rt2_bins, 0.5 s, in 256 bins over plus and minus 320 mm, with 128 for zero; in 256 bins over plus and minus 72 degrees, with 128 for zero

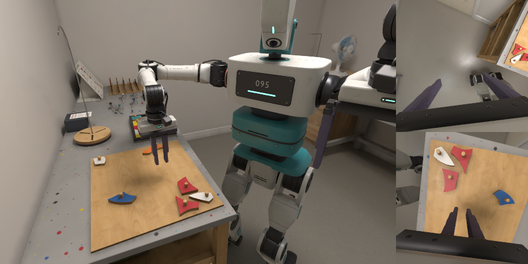R 405 -258 99, -1 -1 -100, 90 -44 0, 26. L 408 318 310, 0 0 -100, 0 -100 0, 128. Base. Camera 850 295 573, -69 -57 -46, -63 78 -2

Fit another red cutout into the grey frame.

0 147 181 128 128 128 136 204 128 128 128 128 128 128 0 128 128 128
